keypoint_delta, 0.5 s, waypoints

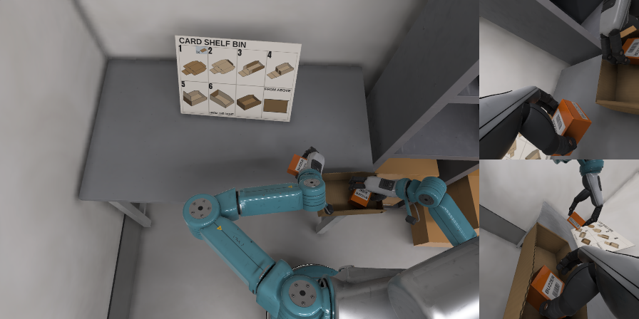R 410 1114 322, -15 98 8, -88 -17 45, 66, tips 15 6 124, 21 87 126, 4 87 126. L 196 1012 376, -24 93 28, -48 13 -87, 49, tips 15 -13 124, 21 -77 125, 4 -77 125. Base. Camera 1167, 0 93 37, 100 1 0

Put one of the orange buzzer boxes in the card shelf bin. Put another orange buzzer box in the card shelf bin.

R504429503491502485492497503t500500500i500500500m500500500 L500500500507498512493501488t501476496i500512498m500509498 B500501500
